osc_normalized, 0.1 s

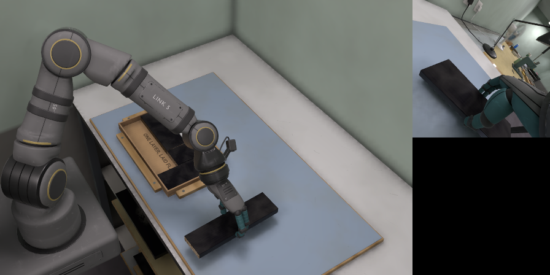R 407 -200 67, 0 0 -100, 5 -100 0, 54, tips 13 6 105, 18 72 105, 4 72 105. Base. Camera 4 -764 1007, 37 61 -70, 85 -52 -1

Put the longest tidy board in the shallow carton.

[-0.001, 0.001, 0.002, 0.000, 0.000, 0.000, 0.03, 0.000, 0.000, 0.000, 0.000, 0.000, 0.000, 0.000, 0.000, 0.000, 0.000, 0.000, 0.000]
